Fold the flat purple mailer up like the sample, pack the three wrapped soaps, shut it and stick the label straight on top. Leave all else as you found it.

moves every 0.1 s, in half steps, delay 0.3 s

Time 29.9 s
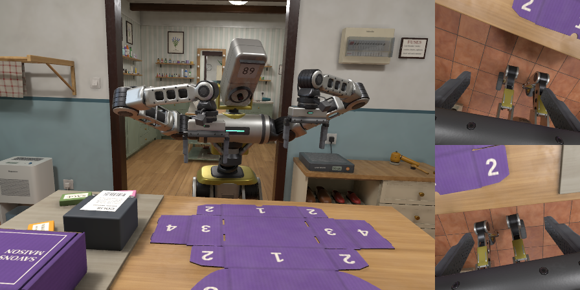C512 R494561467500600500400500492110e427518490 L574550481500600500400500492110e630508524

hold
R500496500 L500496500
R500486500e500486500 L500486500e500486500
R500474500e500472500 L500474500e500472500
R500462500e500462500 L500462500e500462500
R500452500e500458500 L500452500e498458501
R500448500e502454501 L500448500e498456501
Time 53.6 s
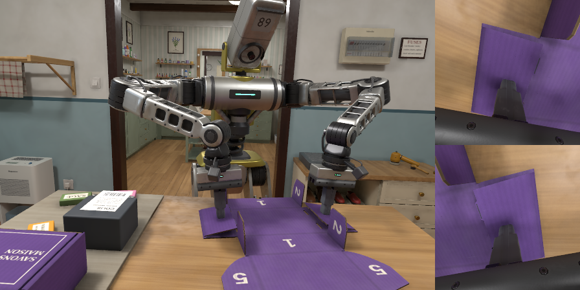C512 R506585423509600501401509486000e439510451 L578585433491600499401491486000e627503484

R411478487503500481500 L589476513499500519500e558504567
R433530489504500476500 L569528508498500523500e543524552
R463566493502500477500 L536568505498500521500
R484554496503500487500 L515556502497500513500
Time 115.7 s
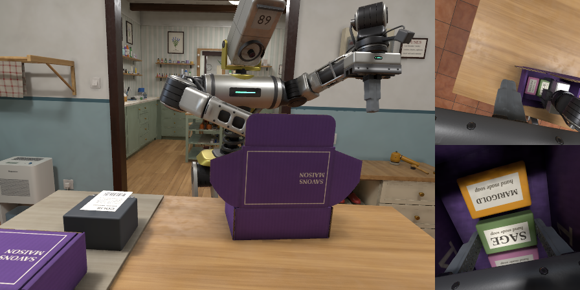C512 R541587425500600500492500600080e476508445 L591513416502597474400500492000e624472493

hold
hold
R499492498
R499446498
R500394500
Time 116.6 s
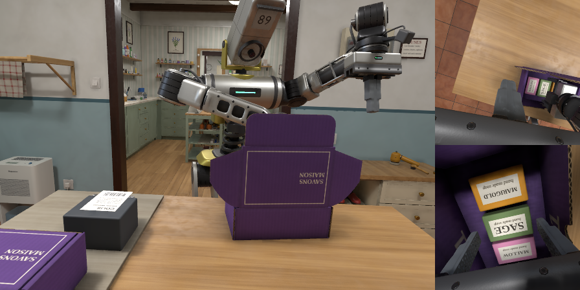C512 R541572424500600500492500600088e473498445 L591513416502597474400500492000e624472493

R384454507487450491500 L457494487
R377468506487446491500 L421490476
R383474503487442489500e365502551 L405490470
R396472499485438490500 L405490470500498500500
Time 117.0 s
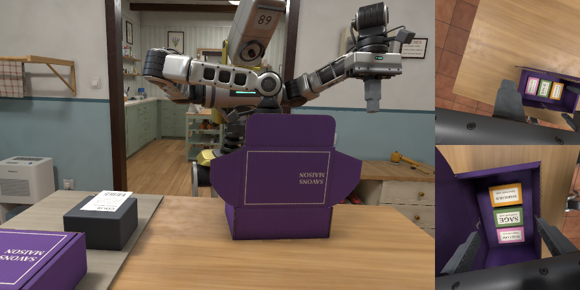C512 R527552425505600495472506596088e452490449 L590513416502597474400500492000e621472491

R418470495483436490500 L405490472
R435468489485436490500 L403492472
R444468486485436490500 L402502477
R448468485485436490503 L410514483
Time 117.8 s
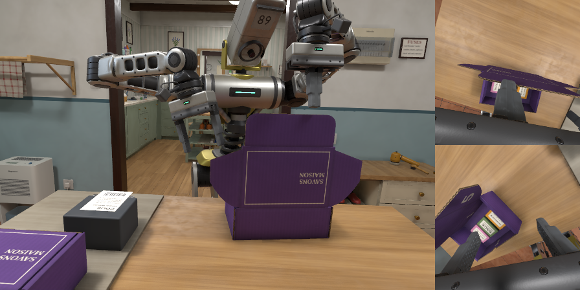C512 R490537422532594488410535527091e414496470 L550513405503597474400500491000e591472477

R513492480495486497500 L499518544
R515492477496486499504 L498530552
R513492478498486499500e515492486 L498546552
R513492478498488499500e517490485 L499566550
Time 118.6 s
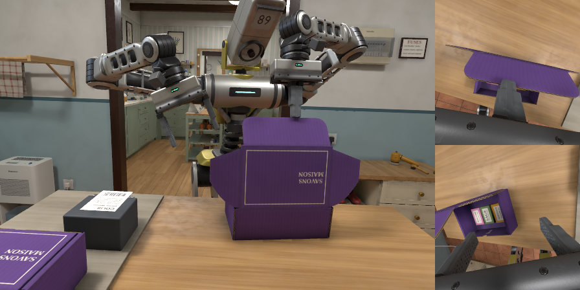C512 R491531414542591492409541493096e417495467 L548525422502596473400500492000e603470481

R513492478498488499500 L512506513502502501500
R513492478497488497504 L525440539502504506514e539470537
R514490482495488497500 L556420539502510514500e575478556
R514490482495486497500 L587440522504516524540e599510558
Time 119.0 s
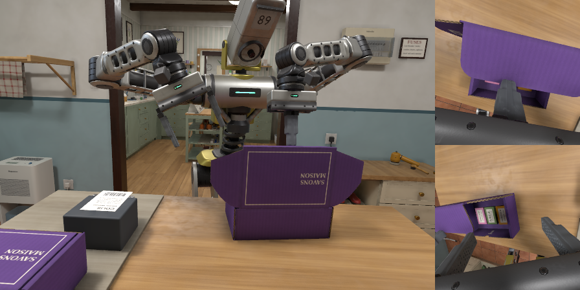C512 R494529409544590494411542483101e421495464 L549536423501597475400499492000e606474480

R513492478498486499500 L609472497507518527530
R513492478498488499504 L616494483507520527535
R511492478495488497500 L614504477505520528500
R513492480495488497500 L604508470505520526532
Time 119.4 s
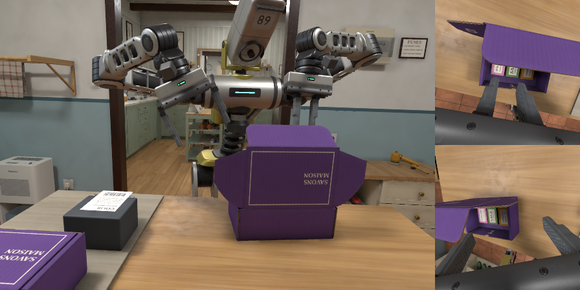C512 R496528406546589496414543474105e425494460 L562524429487596477401487500044e624475492

R525498487 L564508445504518524500
R538504494500498500500 L520508420504516522500
R545508498 L474510418503514518505
R551508497 L426516435501508510500e428508435
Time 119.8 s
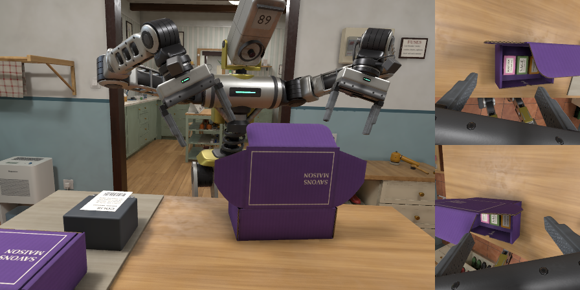C512 R500526401548588498417544465109e430494457 L586525421463592485408465514105e633486495

R541508499 L421514459501504504500
R521504501 L454506482
hold
hold
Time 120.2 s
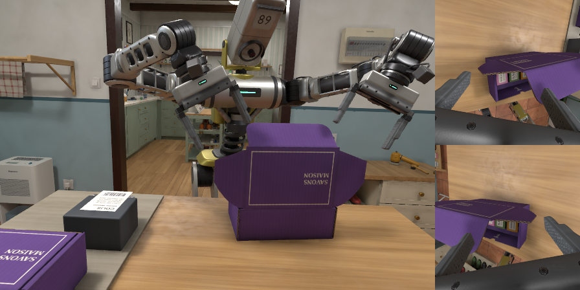C512 R510528401547588498417544465109e436494454 L576528407453588490413456520110e619489481

hold
R529524498 L487522497498500501500
R554546500498498501500 L478544496498498501500
R544550501 L484552496
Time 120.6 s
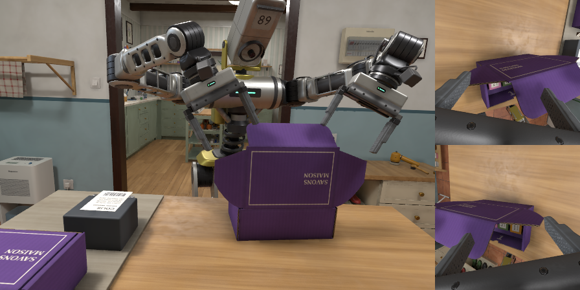C512 R511528401548588498417544465109e437494454 L574528406453588490412456520110e618490481

R515540500 L495540497
R501528502499502498500 L498528501498498501500
R499522502500508500500e489500505 L499518504500492500500
R496516509501528502500 L501516512501472498500
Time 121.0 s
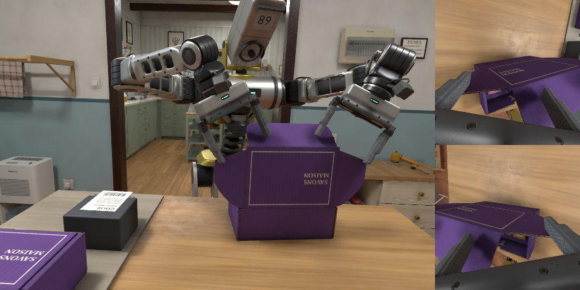C512 R519537401547588498417544464110e441498451 L571537405453588489412456520110e619494480

R493510519501550502500 L501510520499452498500
R494506524501560502500 L499506525499442498500
R498506523500560500500 L494506524502442501500e529466538
R506510521506552490500 L487510520506450513500
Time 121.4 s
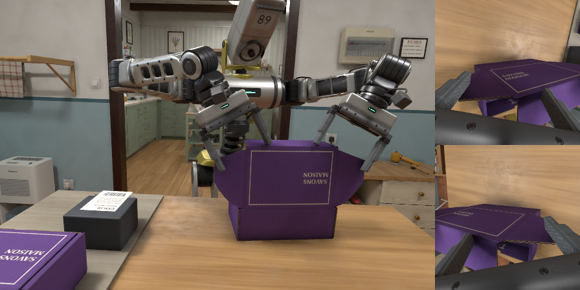C512 R518539403547587489413545481109e435497454 L571539408456587479410456502110e625493485

R513514519513540478500 L481514515506460523500
R528518513513526472500 L471516508508474529500
R539514506509516471500 L461514500505484532500
R543510507504506468500 L454512498497494534500
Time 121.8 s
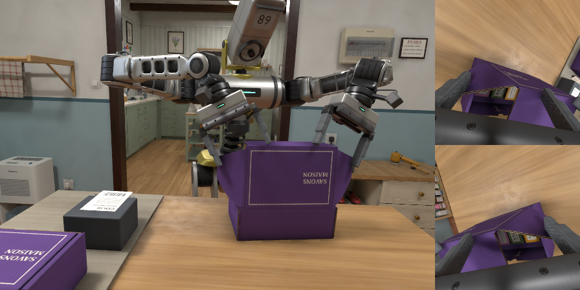C512 R519540408548584475416552515110e430495457 L569540412458584466420448470110e631489492

R540510510497498466500 L457512503491502534500
R524512529494490477500 L471510524489512520500
R509512549494482491500 L483510546491518506500
R500514560498474501500e481506513 L489514557498526501500
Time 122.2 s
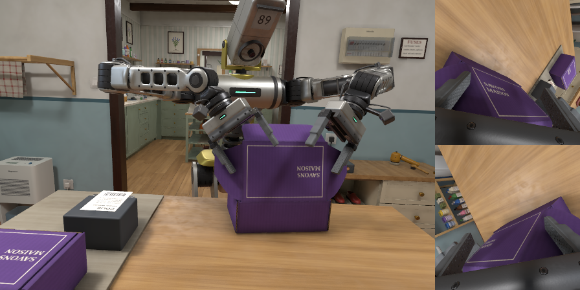C512 R526542409562574474429567522109e428502457 L562542412444574463434433465110e634497492

R497522559507468502500e489510507 L491524558506532500500e508518508
R496534555511466503500 L494534555510532499500
R493542552511468501500 L497540551510532499500
R487554545509470502500 L504552546508532500500
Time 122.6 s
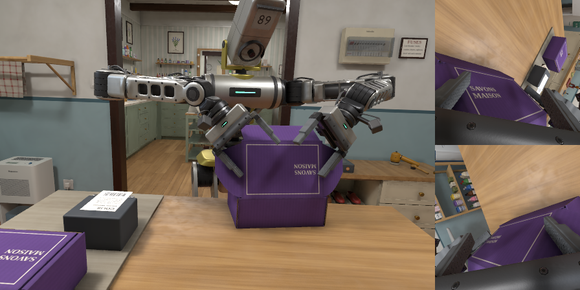C512 R528545421570570485431572507109e424504460 L558546423434570473433428480110e637501496

R482558534507472502500 L511556534504528501500
R483540515502482501500 L513536517502516499500
R486520504
R491510498 L504504501
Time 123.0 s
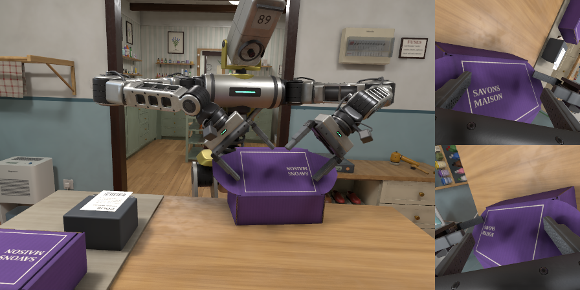C512 R527554430571570504430572495107e423510460 L558554433429570491430429492109e638507496

hold
hold
R492510488 L506506490
R496512476501498504500 L507508481501498498500
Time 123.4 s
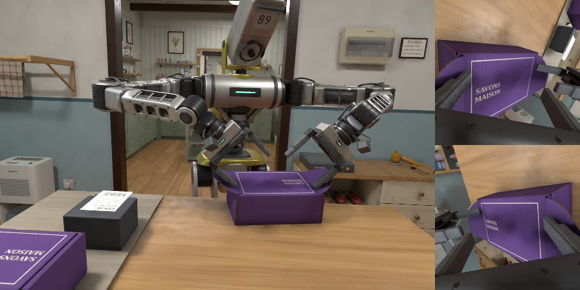C512 R526555431572569507431572493107e423511461 L558556434429570493430429494109e638508496

R499510457499496504500 L511506464501494498500
R501510444499494504500 L514504451499494498500
R503510435499494504500 L514504444499492498500
R502510433499494504500 L513504442499492496500
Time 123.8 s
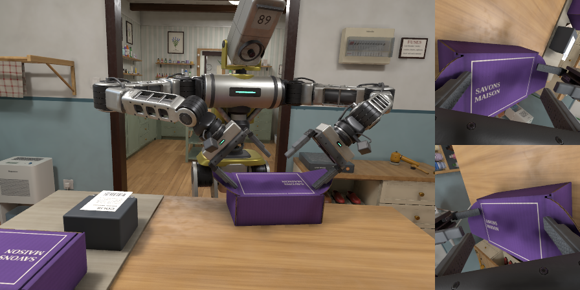C512 R526556428572569508431572493107e425512459 L558556432429570493431428493109e636509495

R502508437499494502500 L514504446501492496500
R500502446499496502500e534494480 L515498455e478492481
R494472456497498503500 L517464464499496496500e488478485
R484434465 L525426470e492460492
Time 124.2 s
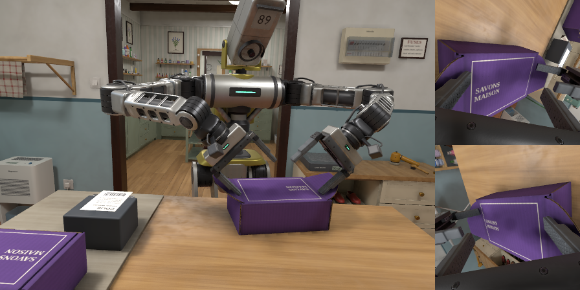C512 R528556416571570512431572490107e434514454 L560556421429570489431428490109e632510489

R471414477499504502500 L534408487499494498497
R460414490500512500482 L542416503502486499481
R440436502506532498500 L562438521505466503500
R426458510510550499484 L575458533508448506485
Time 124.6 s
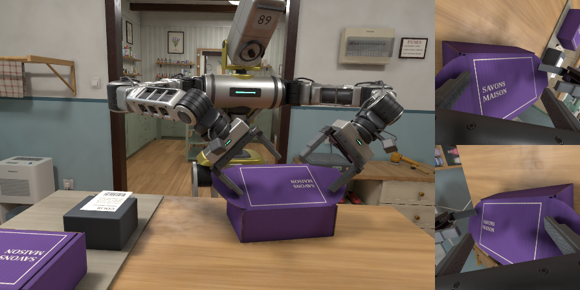C512 R527547408570570512430571488109e436508452 L564546414430571488431429488109e631503488

R425474512512562499500 L577474539510438506500
R433484514512564499493 L569486539512434505494
R451502518512564499500 L547502537512432505500e535480584
R468516519514564498495 L526518534512434507495e522480565
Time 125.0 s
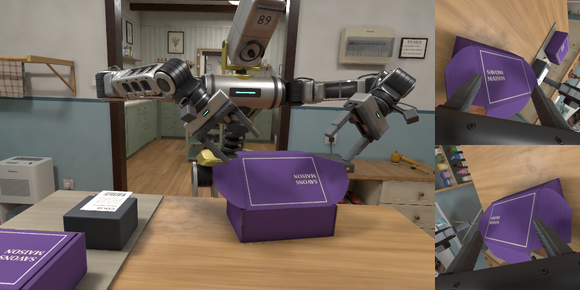C512 R511534409571570492432571517077e420503463 L580533420436570468442429461076e643498505

R483524521514562498500 L509526533512436507500
R489526520512560499495 L503528532512438505495
R489528520512560499500 L500528531510438506500
R489528520512560499500 L502528529510438506500
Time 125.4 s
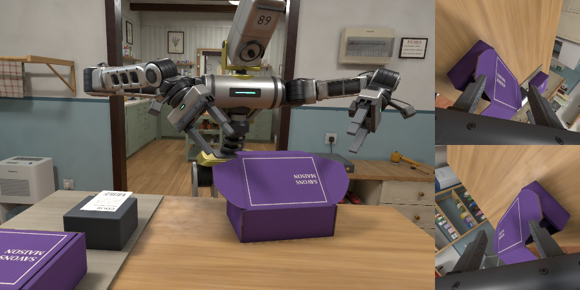C512 R503536413562571467449569552065e411501473 L587536428455571446471431433065e648494520

R494520514508546498500 L501520520508452506500
R497510505504522499500 L502508508
Re500490500
hold
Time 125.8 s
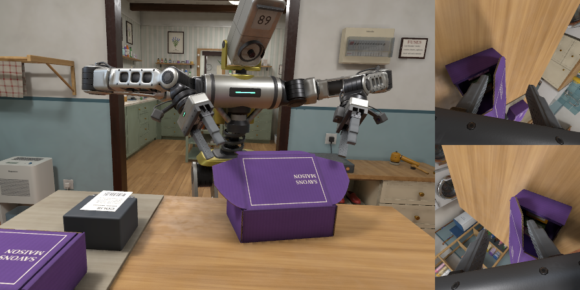C512 R501541417546574450475565572060e410501474 L587541434476574437504436424060e649493521

hold
R500504500498500499490 L498504501498498499490
R499526502486504494500 L487524499487498497500
R497548505477508490490 L476546496474498497481
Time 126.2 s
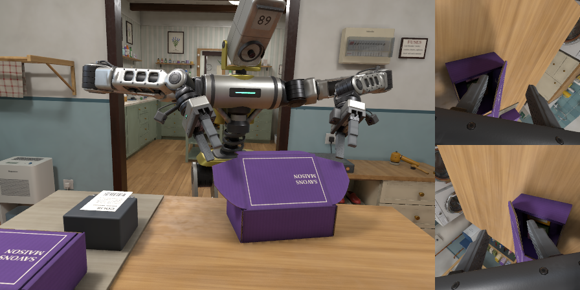C512 R501541417544574449477564573060e411499474 L587542434477574436506436423060e649493521

R509552494479504491500 L475552484477498498500
R523546477488500495490 L481546470485500500490
R523538471493500498500 L490534463e488510462
R517524477498500499470 L493524473498500499470e490502470
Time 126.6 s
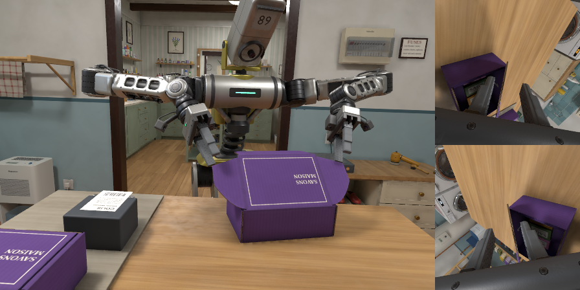C512 R501548418546566440482573566040e409505475 L584548434480566428506427432040e648498518

R508510490 L496510486
R503504497 L499504496
hold
R504500499502500501500 L499502498502500501500
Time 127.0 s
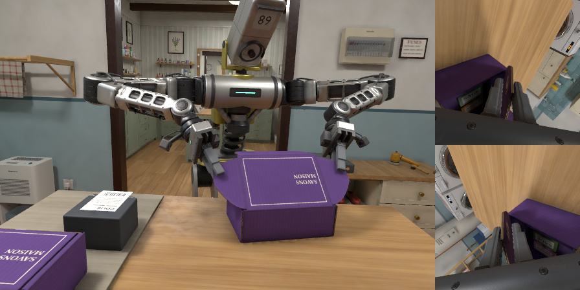C512 R505555412547562438484576563002e412507471 L581554427480563425506424435003e646500512

R505500495511500503500 L500502494511500503500
R506498490520500505500 L501500489522500504500
R506494484533502506500 L504496482533498508500
R506490478541502507500 L504492478542498509500e479466470
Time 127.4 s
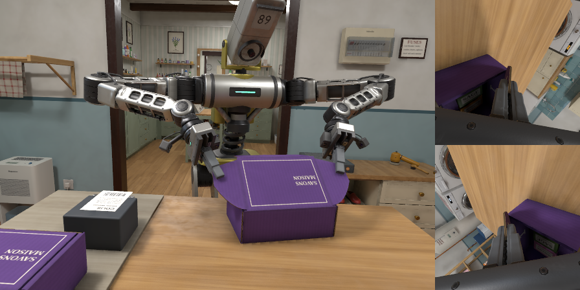C512 R505555412547563438484575564002e413506470 L581554427480563425507425435003e646499511

R507488473551502511500 L505492474550496509500e472474458
R506490469555502512500 L507492471555496512500
R508492467557502511500 L508496469559496511500
R508498467558502513500 L508500469559498511500
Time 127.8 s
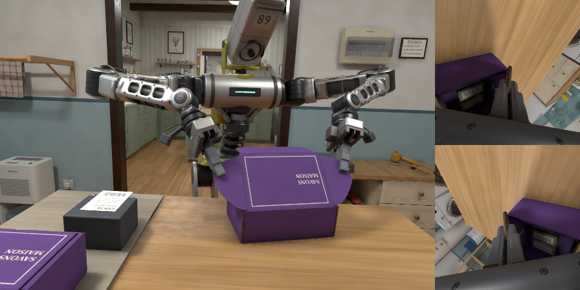C512 R506551407543580459482553583003e419500464 L582551422476580445513446417003e642492505

R508502469555502512500 L507506471556498510500
R507506473551502511500 L505510474552498509500
R505510482534500509500 L504514484535500507500
R503512495516500506500 L501516498517500502500
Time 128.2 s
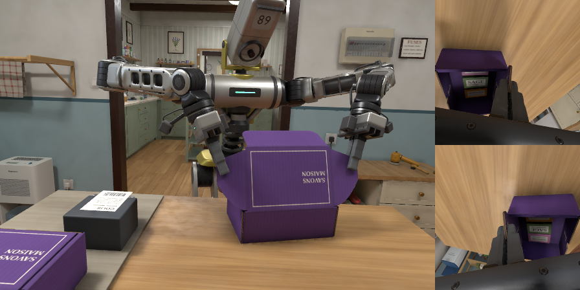C512 R508548400537593492481516597003e435497454 L584548415469593479519484403003e631491491

hold
hold
R500508508503522503500 L497510511504480501500
R500506516505546503500 L495506518504456501500
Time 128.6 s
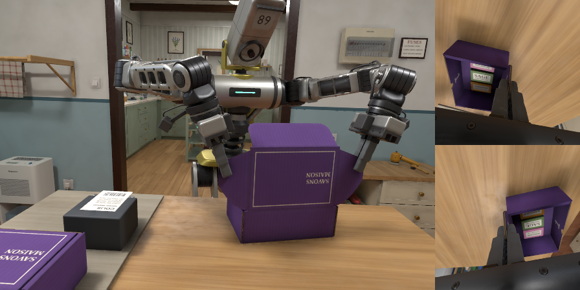C512 R508548398535594505482502598002e443498450 L584547412466594491521498402003e626493485

R502504524502560501500e465478518 L488504524504440499500
R504504530502566501500 L485504527504434499500
R508504531502570501500 L480504526504432499500e506458523
R513504532502572501500 L478504525504430501500e496454518
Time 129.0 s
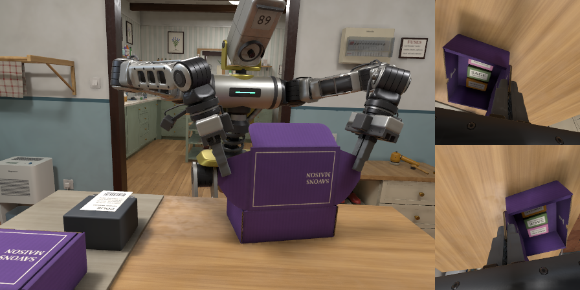C512 R508548400535594496509501600002e437495453 L583547415470594483547499412003e630490490

R516504529502570501500 L475504521504430501500
R520504528504570501500 L474504518504430499500
R523504525504570501500 L471504514504432499500
R525504522504568501500 L470504510502432501500
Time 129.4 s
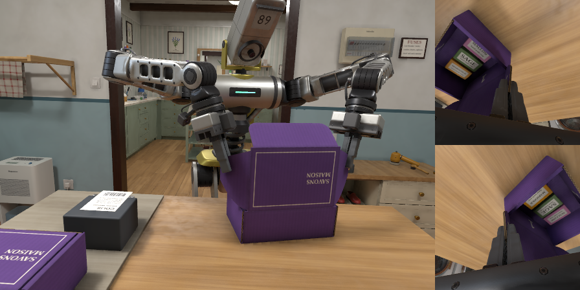C512 R510548406530593481553501585002e434490456 L579547419480594471581499442003e629481494

R526504518504566501500 L471504508502434501500
R525504514504562501500e555470487 L472504503504438501500e441466475
R523504510504554501500 L475504501504446501500
R519506509500546500500 L480504501500454500500
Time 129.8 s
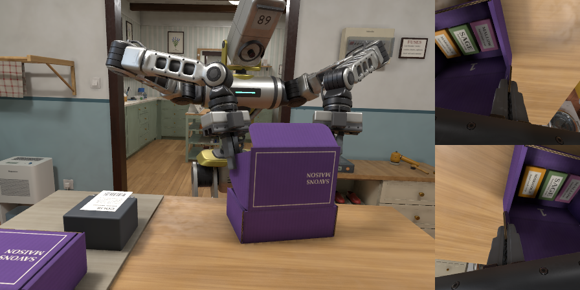C512 R515548411515593468590500543002e441484454 L573547422498593464600500495003e621472490

R509514518484528496500 L487514514485472498500e484494494
R499524527467510494500 L493524527467490492500e511508503
R492532531457500493500 L495532535456500489500e516518500
R490536532452496492500 L497536534451502488500e505524486
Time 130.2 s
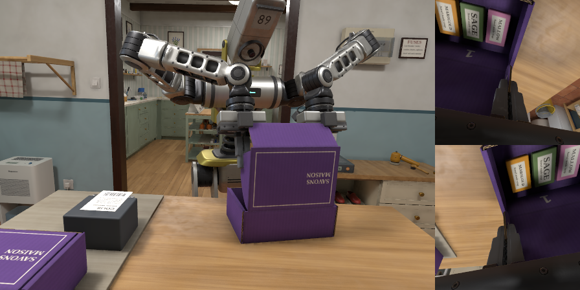C512 R519548412505592462599500512002e449479453 L569548422510592463596500527003e612468487

R489540530450496493500 L498540530453504488500e500546471
R492538525453496494500 L497538526454504490500e495566460
R498526515470498496500 L498526515469502494500
R500510506489500499500 L497510505
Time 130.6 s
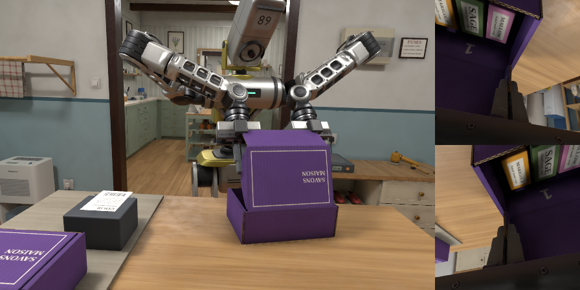C512 R518555419511573433599497513002e448482452 L568554429516573433597502526003e614474485

R501502502500500500500 L498500501500500500500
hold
R500500500500500500526 L500500500500500500526
hold
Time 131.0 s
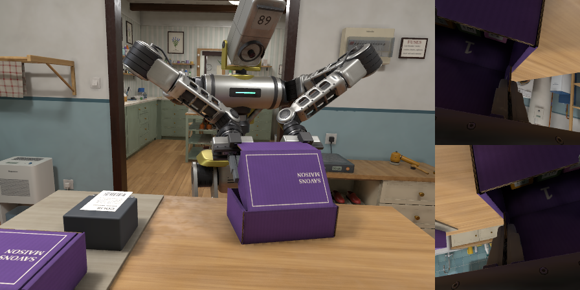C512 R517559421514559420599497515002e451487450 L567558431518559421597503524003e613480481

hold
hold
R499500502 L499500502502500499500
R492490533511500503500 L495490535511500501500
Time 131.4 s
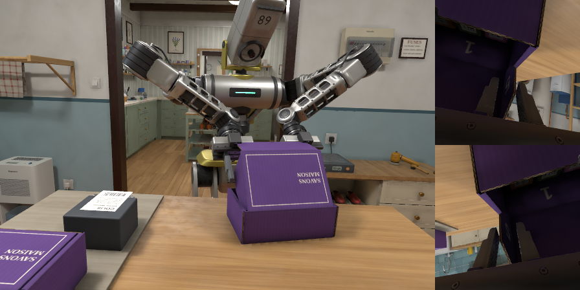C512 R517559421514559420599497515028e451487450 L567558431517559421597503524029e613480481

R482476569524498506500 L491476573524502504500
R460470559529484517500 L516470568534518495500e548448562
R439472519530466527500 L550476538539538485500e571444595
R436474493529454529503 L561478517538550481504e573452609
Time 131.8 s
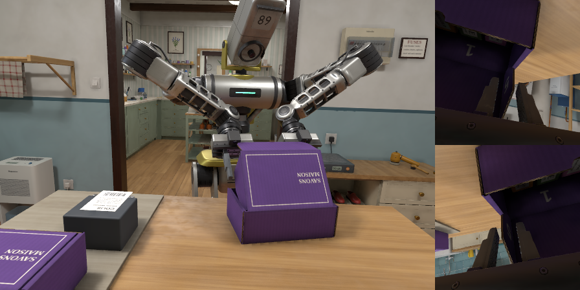C512 R514556431513568428599499517028e448484452 L566555441515568428598501522029e615477484

R451474488523450525500e418462572 L546476510531554483500e547456595
R464474489518448522506e444470561 L536474503525554487507e527462578
R474474488513448519500e459484546 L529474498522556488500e523480560
R482474488512448515500e463506531 L521474494518556489500e537512544
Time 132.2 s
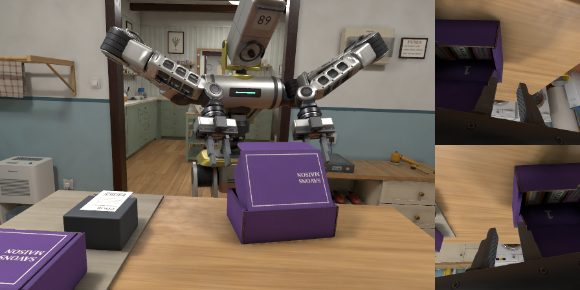C512 R503551430518582445589510545031e428475466 L576551445503582442599488489033e628466504

R484474488512448515507e464530514 L517474495516556489507e547542527
R487474489511442516500e468546503 L517474495515562488500e550562515
R485472490511436516500e481538497 L517470493515568488500e540566504
R488470493508430514512e493520498 L514470492511574489513e525550493
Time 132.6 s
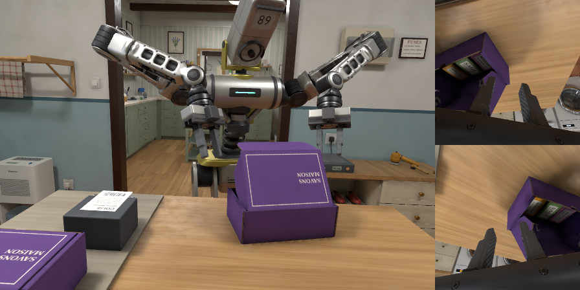C512 R499545427526589462564514576044e420476473 L581545444489589456585485450045e635468514

R496468501501424510500e498510499 L507470488502580491500e510528491
R502470508495422504516e494512500 L498470484492584494516
R508472514489422497500e490514503 L489470482484584496500
R515474519483422492516 L484474479481582499516
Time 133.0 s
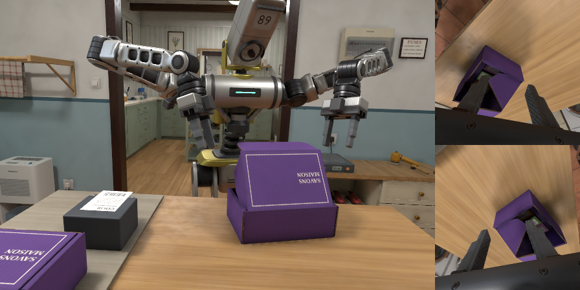C512 R497538426531593481518513598056e417481473 L584538442477593471546485413058e641478514

R518476522481422491500 L482476480477582500500
R521480523481422491513 L478484479473582501512
R526486526477424492500 L467494478468580503500
R536498532471426491504e506506492 L456512475460574507504
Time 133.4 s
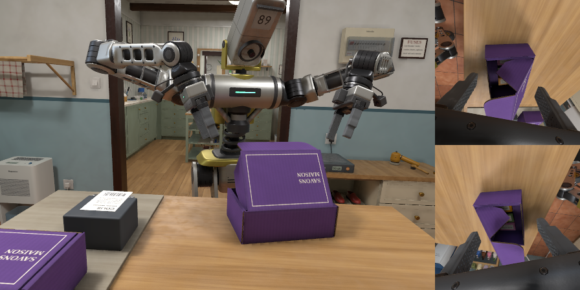C512 R499532430543590493463525589088e415485473 L581532438462590478488472405090e641482510

R546514541465430493500 L444530476453568509500e501538479
R554524545461432492505 L437544476447564510504e501546479
R557528549458432491500 L433548475444562513500e497558474
R546524539467446492500 L445542480453550511500e496552478
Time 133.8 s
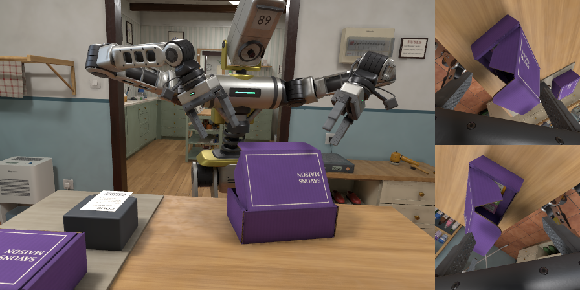C512 R507532437549587500425543550105e416487471 L572534433447582479444447436106e641490505

R524510520482472496500 L473520491474526505500
hold
R500500500
L500500500
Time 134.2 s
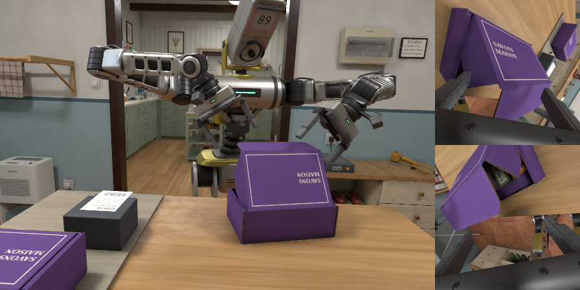C512 R516536445554584500416553508110e418488468 L561542429433570475433429479110e640499500

hold
L500502500
R500502500 L496516501
L490534503502502499500
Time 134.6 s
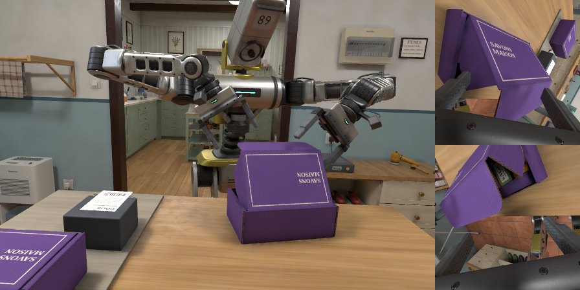C512 R516536445554584500416554508110e418488468 L561542429433570475433429478110e640499500

R503506503498502499500 L491536505
R507512504496504499500 L496530507502504501500
R513524509491506498500 L496528516502510501500
R521536515487508497500 L498528521502514499500
